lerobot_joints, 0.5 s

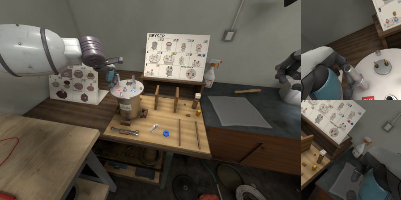R joints 142 80 -93 119 -94 73 -151, 637 -386 371, 0 1 -100, 98 19 0, 11, tips 24 36 133, 26 80 136, 9 54 93. L joints 143 63 -116 116 61 -71 79, 734 331 228, 1 0 -100, -94 -35 0, 0, tips 20 -44 134, 32 -69 136, 9 -55 88. Torso joints 420. Base. Head 11 40. Camera 225 16 583, 76 14 -64, 19 -98 0
{"right_j1.pos": 142.4, "right_j2.pos": 80.4, "right_j3.pos": -93.4, "right_j4.pos": 118.9, "right_j5.pos": -94.0, "right_j6.pos": 72.7, "right_j7.pos": -150.5, "right_grip.pos": 9, "right_thumb_x.pos": 23.9, "right_thumb_y.pos": 36.2, "right_thumb_z.pos": 133.0, "right_index_x.pos": 26.2, "right_index_y.pos": 80.4, "right_index_z.pos": 135.6, "right_middle_x.pos": 8.7, "right_middle_y.pos": 54.4, "right_middle_z.pos": 93.0, "left_j1.pos": 143.1, "left_j2.pos": 62.8, "left_j3.pos": -116.3, "left_j4.pos": 115.6, "left_j5.pos": 61.2, "left_j6.pos": -70.9, "left_j7.pos": 79.1, "left_grip.pos": 0, "left_thumb_x.pos": 19.8, "left_thumb_y.pos": -44.5, "left_thumb_z.pos": 133.7, "left_index_x.pos": 32.5, "left_index_y.pos": -69.4, "left_index_z.pos": 135.9, "left_middle_x.pos": 8.7, "left_middle_y.pos": -54.6, "left_middle_z.pos": 87.7, "t1.pos": 420.4, "forward.pos": 0.0, "left.pos": 0.0, "turn_left.pos": 0.0, "pan.pos": 10.8, "tilt.pos": 39.7}

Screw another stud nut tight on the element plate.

{"right_j1.pos": 142.4, "right_j2.pos": 80.3, "right_j3.pos": -93.4, "right_j4.pos": 118.8, "right_j5.pos": -94.1, "right_j6.pos": 72.7, "right_j7.pos": -150.5, "right_grip.pos": 9, "right_thumb_x.pos": 23.8, "right_thumb_y.pos": 36.1, "right_thumb_z.pos": 133.0, "right_index_x.pos": 26.2, "right_index_y.pos": 80.4, "right_index_z.pos": 135.6, "right_middle_x.pos": 8.7, "right_middle_y.pos": 54.4, "right_middle_z.pos": 92.5, "left_j1.pos": 143.0, "left_j2.pos": 62.8, "left_j3.pos": -116.4, "left_j4.pos": 115.5, "left_j5.pos": 61.2, "left_j6.pos": -70.8, "left_j7.pos": 79.0, "left_grip.pos": 0, "left_thumb_x.pos": 12.8, "left_thumb_y.pos": -47.9, "left_thumb_z.pos": 132.9, "left_index_x.pos": 37.3, "left_index_y.pos": -67.0, "left_index_z.pos": 134.6, "left_middle_x.pos": 8.7, "left_middle_y.pos": -54.6, "left_middle_z.pos": 87.0, "t1.pos": 420.4, "forward.pos": 0.0, "left.pos": 0.0, "turn_left.pos": 0.0, "pan.pos": 10.8, "tilt.pos": 39.7}
